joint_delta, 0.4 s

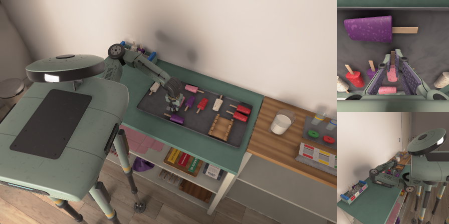R joints -8 108 83 126 -96 -89 -106, 484 -331 30, 22 -5 -97, 22 97 0, 9. Torso joints 616. Base. Camera -385 -463 1124, 60 12 -79, 22 -98 2

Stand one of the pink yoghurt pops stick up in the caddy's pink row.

R496511488494483496513497 T501 B500500500
